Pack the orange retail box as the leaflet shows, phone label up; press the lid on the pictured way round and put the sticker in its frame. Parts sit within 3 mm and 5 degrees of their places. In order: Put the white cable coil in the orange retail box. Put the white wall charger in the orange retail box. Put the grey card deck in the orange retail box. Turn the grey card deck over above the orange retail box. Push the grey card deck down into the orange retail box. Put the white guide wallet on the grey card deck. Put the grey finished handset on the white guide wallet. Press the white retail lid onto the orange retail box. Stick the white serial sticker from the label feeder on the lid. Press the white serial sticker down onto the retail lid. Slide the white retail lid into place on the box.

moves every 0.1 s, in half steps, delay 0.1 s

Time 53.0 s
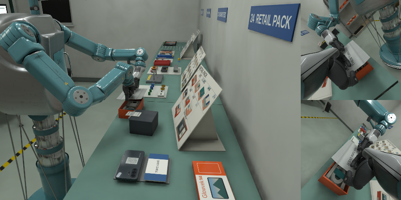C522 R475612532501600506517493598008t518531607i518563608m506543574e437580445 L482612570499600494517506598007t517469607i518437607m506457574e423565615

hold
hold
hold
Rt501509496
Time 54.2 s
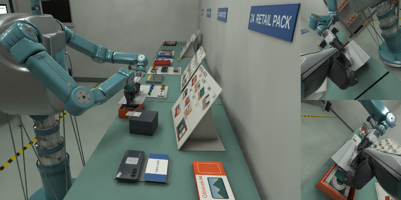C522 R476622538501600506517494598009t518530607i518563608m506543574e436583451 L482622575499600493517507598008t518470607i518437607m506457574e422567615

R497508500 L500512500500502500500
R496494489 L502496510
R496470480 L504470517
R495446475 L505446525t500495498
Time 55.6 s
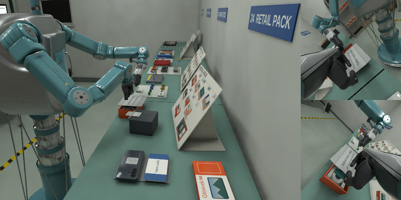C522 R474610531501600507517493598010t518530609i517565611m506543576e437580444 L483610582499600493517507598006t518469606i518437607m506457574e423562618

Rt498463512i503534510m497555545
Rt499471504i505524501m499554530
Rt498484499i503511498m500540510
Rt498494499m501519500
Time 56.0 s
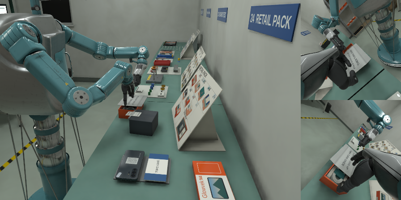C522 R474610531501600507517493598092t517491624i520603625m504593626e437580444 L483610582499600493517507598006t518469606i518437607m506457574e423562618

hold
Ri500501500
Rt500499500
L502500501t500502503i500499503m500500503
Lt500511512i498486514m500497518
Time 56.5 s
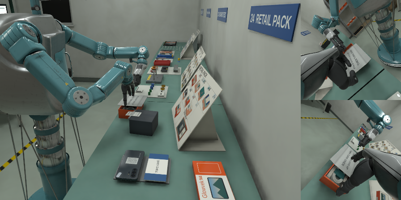C522 R474610531501600507517493598096t515488623i521606624m504606625e437580444 L483610582499600493518507598006t518469606i518437607m506457574e423562618

Lt500527518i499471518m498478541
Lt498537514i503462512m498456545
Lt498531506i504471503m499446533
Lt498519499i505486498m500460512
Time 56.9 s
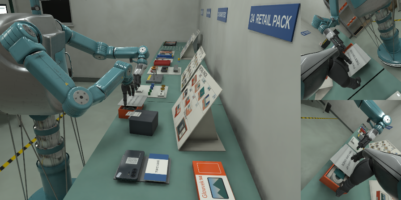C522 R474610531501600507517493598096t515488623i521605624m504606625e437580444 L484610583499600493518507598054t517493624i517408626m504439614e423562618

Li502496499m500476501
Lm500489499
hold
R500498500 Lt500499500i500502501m500502500
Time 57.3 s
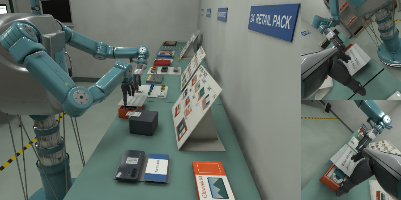C522 R474610531501600507517493598096t515488623i521605624m504606625e437580444 L484610583499600493518507598096t515511623i521395625m504396625e423562618

R500488503507508492500 L501502498505484504500t500494501i500509501m500509500
R500476503515520486500 L501504498512466508500t500488501i500511501m500512500
R497466503523528480500 L500504497516452512500t500485501i500512500m500512500
R498458506526534475500 L501504498518444513500t499487500i500511500m500512500
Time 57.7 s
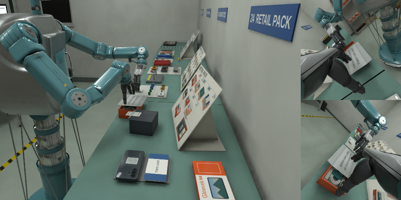C522 R475608532507599512524487596096t515488623i521605624m504606625e435582442 L484611583497600497505503600088t516506624i521403626m504403625e421563620

R501454508525540480500 L501506498519440511500t499489500i500511500m500512500e479500524
R501450511523542485500 L501506498522438508500t500488500i500511500m500512500
R502448513522544493500 L503506500522438505500t500488500i500511500m500512500
R504450511520544498500 L501506498524440502500t500489500i500512500m500512500
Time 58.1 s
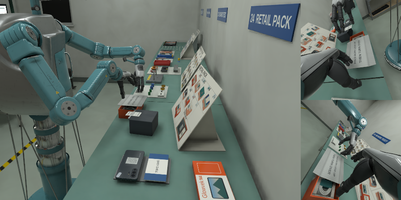C522 R475598534526593525546465582096t515488623i521605624m504606625e424589442 L484612583487599509463487592058t515490625i521417626m504417626e417563624

R503460508516538503500 L500506497524440500500t500491500i500511500m500505500
R505468507510530506500e492510543 L501506498525438495500t500496500i500506500m500505500
R505468510511530512500e514496536 L500508500524438494500t500497500i500503500m500504500
R507462511514534517500e531486537 L501508498522440493500t500500499i500502500m500501500
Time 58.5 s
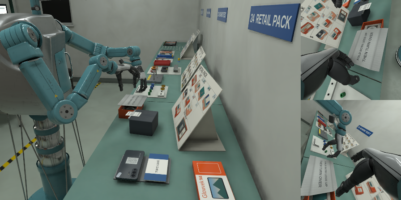C522 R476588536531591528567458561096t515488623i521605624m504606625e419594452 L484613583480596519427473562035t515479625i521430626m504427626e415564625

R507460511516538524500e540480539 L500508500522440490500t501493499i500505499m500502499
R507462511518538528500e544476541 L500508500519442487500t500498500i501500500m500501500
R508466509520534533500e545472533 L500506500515446489500t500495499i500503499m500503499
R508472509523530535500e542470525 L500508500512450489500t500501500i500498500m500501500
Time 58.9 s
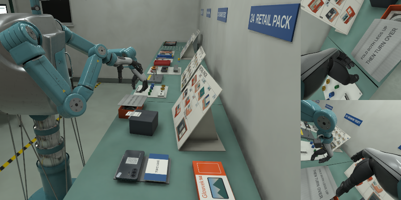C522 R477580538524592531587466535096t515488623i521605624m504606625e426590460 L484615583477594525406472520028t516475624i521433625m504430625e416567622

R508476507522524532500e535474517 L502508501508448488500i500498500
R506482505518520528500e528480511 L500508503503442487500t500502501
R504490501511512518500e516486506 L499508504498436490500m500499500
R502496501505504507500e507494501 L499508504492436491500
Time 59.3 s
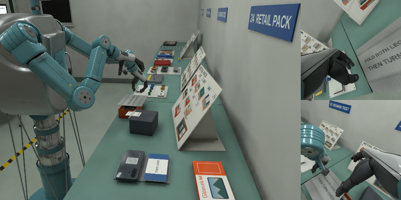C522 R478575540508590542598485513096t515488623i521605624m504606625e434585465 L484617583476595520404480479029t515475624i521431625m504431625e417571617

R500500500 L500508506485438493500
L499508507480440496500
L501508508473442501500
L501508508466446505500
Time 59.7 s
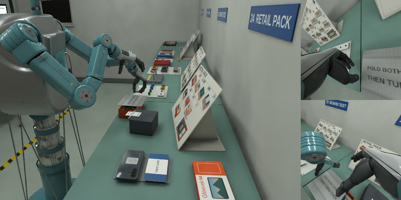C522 R478575540506590544599488511096t515488623i521605624m504606625e435584465 L484618584476597499423480440030t515476625i521431625m504431625e417575612

L501508508460452510500
L499510510454458513500
L499510510450464515500
L499510507447466518500
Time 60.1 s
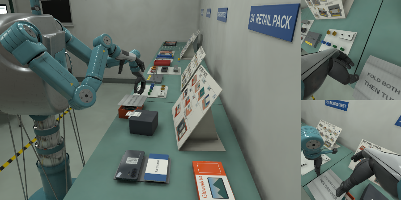C522 R478574540506590544599487511096t515488623i521605624m504606625e435584465 L484620584477589462451455425030t515476625i521431625m504431625e415578610

L499510507446468520500
L498512509446468520500
L498512509447468518500
L498512506447468518500
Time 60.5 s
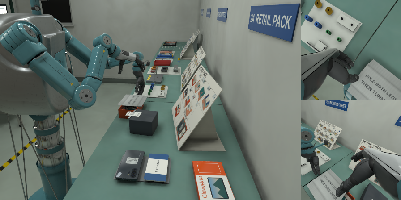C522 R478575540506590544599487511096t515488623i521605624m504606625e435584465 L483621584480563425477422441030t515476625i521431625m504431625e414579610

L499512504452472516500
L497512503459476515500
L497506503477484509500
L499502502492494503500
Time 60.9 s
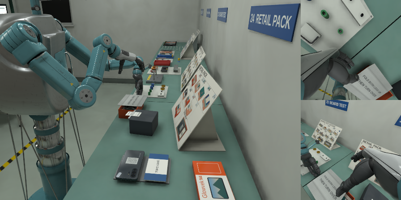C522 R478575540506590544599487511096t515488623i521605624m504606625e435584465 L483623585493529405497404471030t515476625i521431625m504431625e414579609

hold
hold
L496500480
L492500464
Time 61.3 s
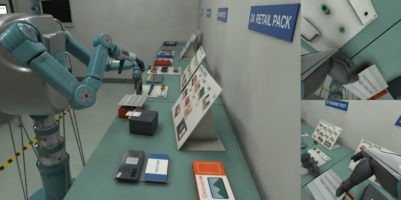C522 R478575540506590544599487511096t515488623i521605624m504606625e435584465 L483623585496525403499403475030t515476625i521431625m504431625e414580609

L490502460
L493500465
L493500468
L494500471
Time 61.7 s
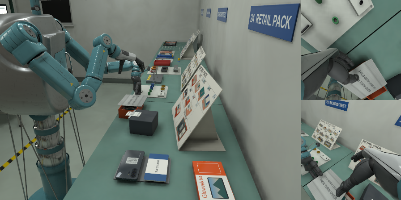C522 R478575540506590544599487511096t515488623i521605624m504606625e435584465 L482623577495526404499403474030t515476625i521431625m504431625e411583606

L497500482
L500500494
hold
hold
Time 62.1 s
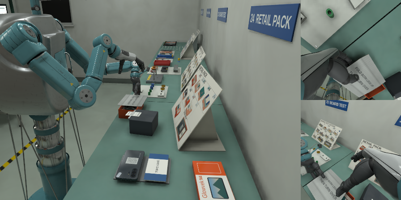C522 R478575541506590544599487511096t515488623i521605624m504606625e435584465 L481623573495526404499403474030t515476625i521431625m504431625e410585604

Lt500497500i500502500m500502500
Lt500494500i500504500m500504500
Li500504500m500504500
Lt500495500i500504500m500504500
Lt500496500i500504500m500504500
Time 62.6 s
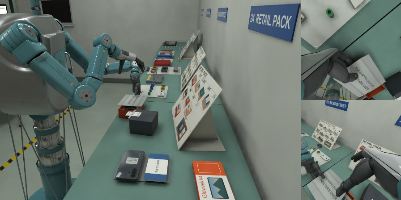C522 R478575541506590544599487511096t515488623i521605624m504606625e435584465 L481623573495526403499403474021t515471625i521434625m504434625e410585604

Lt500496500i500504500m500504500
Lt500495500i500505500m500504500
Lt500495500i500505500m500504500
Lt500495500i500505500m500504500
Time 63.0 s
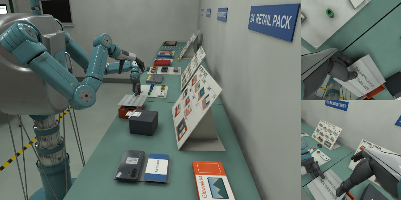C522 R478575541506590544599487511096t515488623i521605624m504606625e435584465 L481623573495526403499403474011t516466625i521439625m504439625e410585604

Lt500495500i500505500m500504500
Lt499495500i500505500m500505500
Lt499495500i500505500m500505500
L500496500t500497500i500505500m500505500
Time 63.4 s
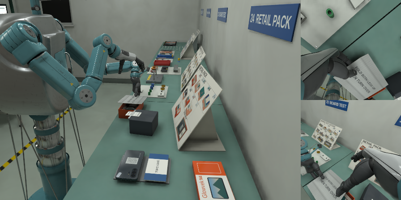C522 R478575540506590544599487511096t515488623i521605624m504606625e435584465 L481623573495526403499403474001t515461625i521445626m504444625e410585604

L500480500t500498499i500501499m500502500
L498462499501500496500t501488495i499506497m500502498
L494452495500498482500t502478491i499512495m500504497
L491450489500498463500t503472488i498516493m501507496e449524514
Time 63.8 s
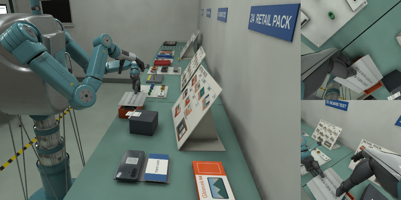C522 R478575540506590544599487511096t515488623i521605624m504606625e435584465 L481617573497526404496404474000t515459624i521447625m504446625e409585605

L486454483500498445500t503475488
L481462479498498432500i499517492m501508496
L479468479496498428500t505476489i503518492
L480468480497498426500
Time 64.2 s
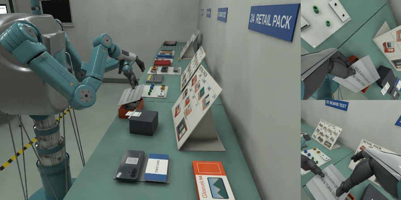C522 R478575541506590544599487512096t515488623i521605624m504606625e435584465 L478608569509526404457414473000t514457624i520447625m505446625e394592606

L483470483500498426500i498516492
L486474483501500425500
L486476483501504425500
L487478484503506426500
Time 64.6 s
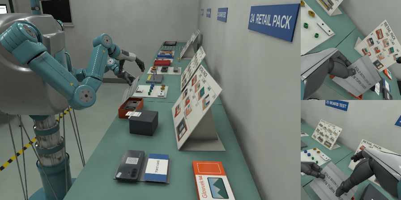C522 R478575540506590544599487512096t515488623i521605624m504606625e435584465 L475601565521519404418450472000t514457624i517447625m505447624e375598600

L489482488506506426500
L491486489506506426500i503518492e476504482
L492488491507508427500e493502489
L495492493509510428500e514502493
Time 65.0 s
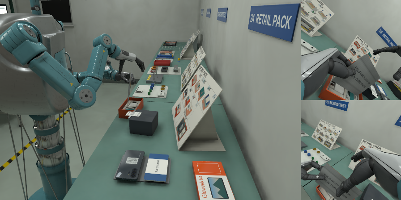C522 R478575540506590544599487511096t515488623i521605624m504606625e435584465 L473597562524511404403502476000t514457624i517447625m505447624e366599595

L497494495509512428500e532502496
L497494497510514427500e546500502
L498492499512516428500e560496504
L498492499513516430500e569492509
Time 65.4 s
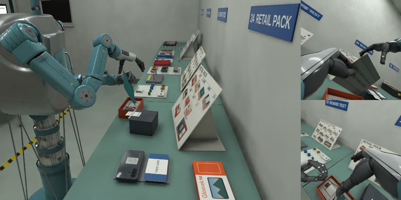C522 R478575540506590544599487511096t515488623i521605624m504606625e435584465 L471595561519507402416553487000t514457624i517447625m505447624e372600594

L498494499516518429500e576486515
L498494499517520431500
L498492499519522432500
L498492496519522435500
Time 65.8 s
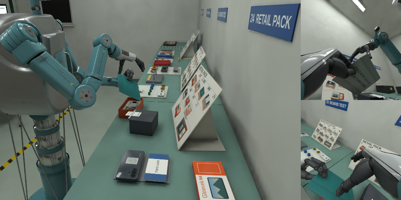C522 R478575541506590544599487511096t515488623i521605624m504606625e435584465 L471593561511511401453588505000t514457624i517447625m505447624e388597597

L498494496517520443500
L498494496513516454500
L498496499509510474500
hold
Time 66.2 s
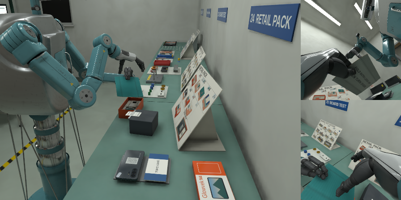C522 R478575541506590544599487511096t515488623i521605624m504606625e435584465 L470592560504520402492598519000t514457624i517447625m505447624e403591598

Lt504476489i502519491
hold
R500502503499500502500t500504501i500497501m500497500
R499514526496496507500t500507501i500495501m500491500e517484504 Lt503476489i500517492
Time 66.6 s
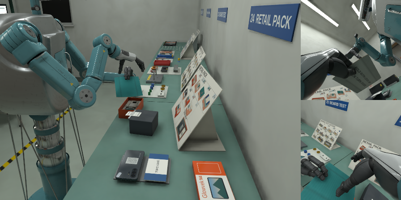C522 R478575541506590544599488511096t515488623i521605624m504606625e435584465 L470592560504521402493598521000t515457624i520447625m505446625e404590599

R497528550493490515500i500495501m500495500e533468510
R497538566490486521500t500506501i500498500m500495500e541460520
R495542570490486521500m500496500e536458528 Li503519491
R494542556493490515500e519474527
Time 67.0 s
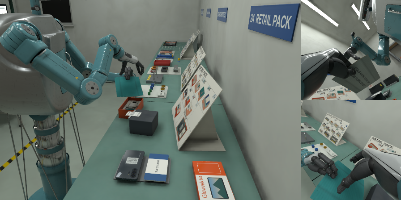C522 R477581551493592538598500519088t515495624i521596627m505599625e441578467 L470592560504521402493598521000t513457624i517447625m505446625e404590599

R493540539497492510500 L500500500
R495536525499494510500t500500499 Li500517492
R497530516497494513500i500506498m500498500 Li499515493
R498526511496492520500t500505501i500504499m500497500 Li500517492
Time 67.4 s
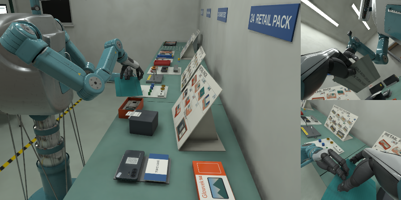C522 R475589559482592534596509525084t516497625i521595627m505596625e442575472 L470592560503521402493598521000t514458624i519447625m505447624e404590599

R499524510495490527500e514480512 Li501518492
R495524509494488529500e522472505 L501496498498500499500
R492522506495490525500e520474501
R487516502498494514500t501507501i501500500m500498501e512486495 L503494497i498513494m499503498
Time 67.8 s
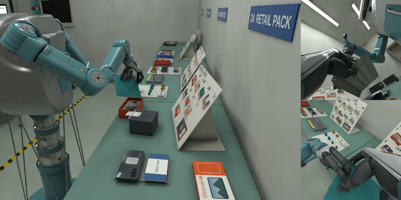C522 R474593560463589528591528531084t515497625i520597627m504594625e445571475 L470593561504521402492597521000t517460625i523448625m505449623e404590599

R483510498t500505501i500501500e506496490 Lt500473488i496511495
R484508500
R493508499 Lm500503499
R511504491 Li498514494
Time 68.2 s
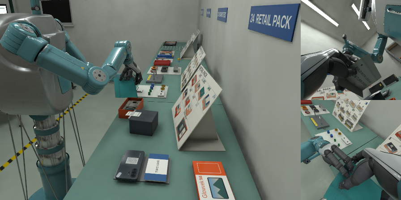C522 R472594560459587527589532532079t515503626i521598627m504594625e447569474 L470593560503521402493598521000t516459625i521448625m503447624e404590599

R530500481t500501500i500499500m500497500
R539498470501504493500t499503500 Li499515493m501507497
R535494469503506484500t500505500i500497501
R516480475505512470500t500505500i500497501
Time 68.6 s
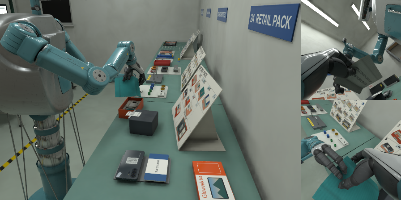C522 R478594556462588528590529531076t515503626i521597627m504592626e448568471 L470592560504521402493598520000t515457624i520447625m503446625e404590598

R492468485507516461500t500505500i500496501
R456468502506512471500t500505500i500496501m500499500
R432478515503506487500t500491499i501504498m500504500
R438496520501502496500i501504498
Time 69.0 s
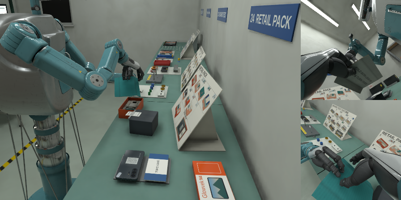C522 R475588554485593535597507524069t516509626i521594628m504591626e447572465 L470592560504521402493598520000t515457624i520447625m503446625e404590598

R463510516500500497500i500505498
R486508507
R496504502i500505498m500500499
Rm500501500 Lt501476489i499517492
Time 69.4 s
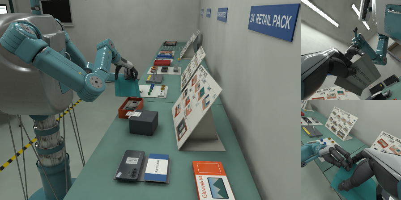C522 R468589557487593535597505523082t515499625i521595627m504597625e444574468 L470592560504521402493598520000t515457624i520447625m503447625e404590598

R500500500500500500500 L500500500
Rt500505500m500497500
R499502502t500517501i500497501m500493500 Li497514494
R495504503t501528500i500489502m500489500
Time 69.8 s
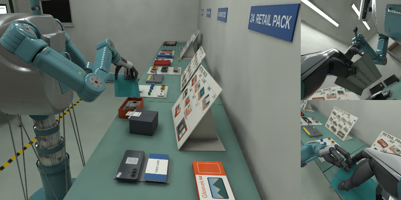C522 R468589557487593535597505523080t516501625i521595627m504596625e444574468 L470592560504521402493598520000t516458624i523447625m504447625e404590598

R492510503501502493500t501524499i500488502m500491500
R490518505503508481500t500510499i500492500m500496500 Lt500476489i499517492
R491524508505510473500t499495500i500495498m500501500
R492526509506510471500t499487501i500499498m500504501
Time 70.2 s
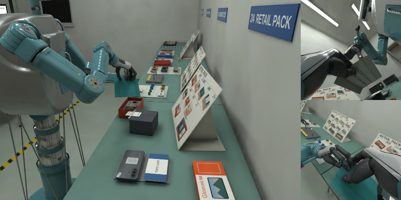C522 R467590557498593537598495519049t516523625i521587628m504588625e443576468 L470593560503521402493598521000t514459625i518449625m504447625e404590599

R498524509504508480500t500484500i500502498m500505500 Lt503473488i502516492
R506520508502504491500t500484500i500505499
R512518508t501486500i500506500m500506501 Li501512494
Rt501490500i500505500m500507501 Lt506471487i499506497m501504498
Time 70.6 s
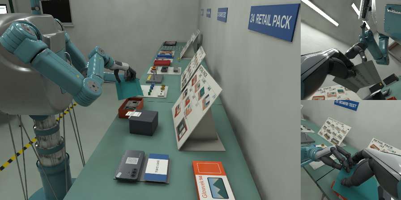C522 R468592559512591540597481514062t514511625i521588626m504587624e440579467 L470594561504522402492597521000t511462625i522453623m504448624e404590599

R498514496499500502500t501492499i500504499 Lt507470487i499503499
R486510483i500503499
R482508469499500504500t501495499m500506501 Lt508471487i499506497
R483506462498498509500t500497500e500502466 Lt507471487i498508496m500505497
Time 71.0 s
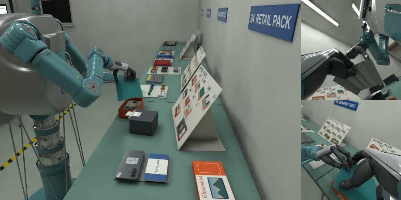C522 R467592557512591540597481514076t515502624i521593626m505593625e440579466 L470593560504521402493598521000t512460625i522450624m504447625e404590599

R487500466497494516500 Li498510495m500507496
R498488475495490525500i500501500 Li498512495
R510480488492488528500t500498500m500501500 Lt507474489i499514494
R523480504495490525500m500501500
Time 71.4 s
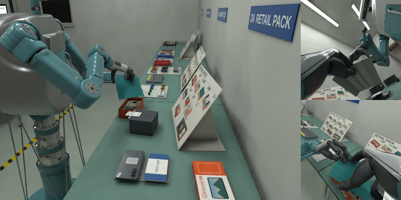C522 R465591550497593537598495519080t515500625i521594625m504595625e441579460 L470592560504521402493598520000t512458624i520448625m504446625e404590598

R530484518497494516500
R534490524498496509500
R529496522
R515498510 Lt508474488i499513494
